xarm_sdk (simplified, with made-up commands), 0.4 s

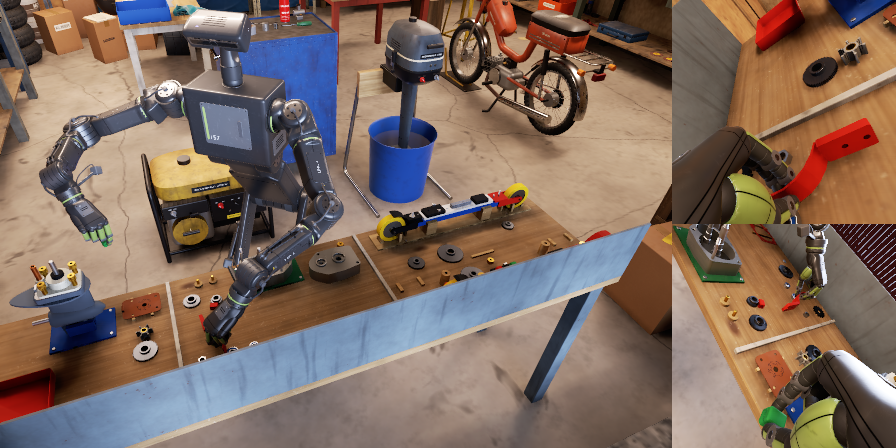R 483 -235 159, 0 0 -100, 33 94 0, 4, tips 20 33 124, 20 59 126, 6 45 63, -10 43 56, -22 42 51. L 619 208 43, 0 0 -100, -82 57 0, 0, tips 15 -40 124, 24 -52 125, 7 -53 125, -10 -43 56, -22 -42 51. Base. Camera 1273 719 1089, -74 -22 -64, -30 95 1
right.set_servo_cartesian([483.2, -235.3, 159.3, 179.8, -0.3, 160.6])
right.set_gripper_position(33)
right.move_thumb(19.6, 33.2, 124.3)
right.move_index(20.1, 59.2, 125.6)
right.move_middle(6.4, 44.8, 62.5)
right.move_ring(-9.8, 43.2, 55.8)
right.move_little(-21.8, 41.8, 50.7)
left.set_servo_cartesian([619.4, 207.7, 43.1, -179.9, 0.2, -125.0])
left.set_gripper_position(0)
left.move_thumb(14.9, -39.9, 123.7)
left.move_index(23.5, -52.1, 125.2)
left.move_middle(6.7, -53.2, 125.0)
left.move_ring(-10.0, -43.2, 55.8)
left.move_little(-21.8, -41.7, 50.7)
base.move(0.0, 0.0, 0.0)

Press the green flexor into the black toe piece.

right.set_servo_cartesian([482.9, -234.7, 229.9, 179.9, -0.3, 160.6])
right.set_gripper_position(0)
right.move_thumb(21.4, 54.2, 116.3)
right.move_index(19.7, 38.6, 116.9)
right.move_middle(6.4, 44.3, 63.2)
right.move_ring(-9.9, 43.4, 55.6)
right.move_little(-21.4, 41.8, 50.7)
left.set_servo_cartesian([577.0, 208.3, 114.4, -179.9, 0.1, -124.9])
left.move_thumb(17.0, -55.4, 117.5)
left.move_index(21.8, -44.4, 122.5)
left.move_middle(5.3, -45.3, 120.8)
left.move_ring(-10.2, -43.5, 55.6)
left.move_little(-21.1, -40.9, 51.2)
base.move(0.0, -0.1, 0.0)
